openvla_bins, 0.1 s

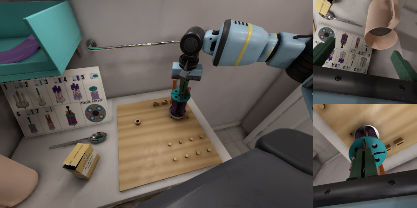R 117 -61 544, 0 68 73, -99 -10 8, 3. L -421 115 168, -16 36 92, -93 26 -26, 110. Base. Camera 561, 0 -70 -71

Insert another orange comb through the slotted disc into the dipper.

128 128 128 128 128 128 36 128 128 128 128 128 128 255 128 128 128
